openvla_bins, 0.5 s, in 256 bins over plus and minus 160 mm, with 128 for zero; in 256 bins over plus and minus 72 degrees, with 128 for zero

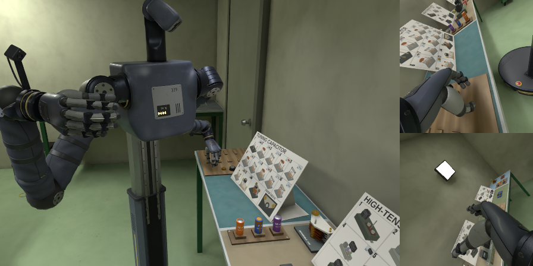R -175 -59 525, 94 -7 32, 33 31 -89, 96, tips 15 -12 123, 21 106 124, 4 106 125, -13 107 122, -28 104 102. L 68 176 1581, 1 95 31, -46 -27 84, 42, tips 15 -18 124, 24 -75 125, 6 -75 125, -10 -40 65, -21 -39 60. Base. Camera 711, 0 -95 -32

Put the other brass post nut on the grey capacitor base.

128 128 128 128 128 128 255 128 128 128 128 128 128 128 128 128 128 128 128 128 128 128 142 121 124 128 127 128 112 128 128 128 128 128 128 128 128 128 128 128 128 128 128 128 128 128 128
